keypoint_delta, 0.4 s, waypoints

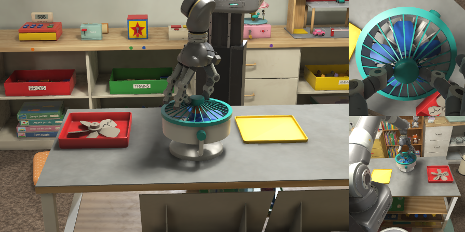R 66 557 1533, -1 100 0, -84 -1 -55, 46, tips 0 -37 176, 30 95 176, 0 32 178, -30 94 176. Base. Camera 747, 0 38 93, 100 1 0

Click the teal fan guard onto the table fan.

R500457501550500534449500468t500468500i500524485m500533500r500524485 B500500500
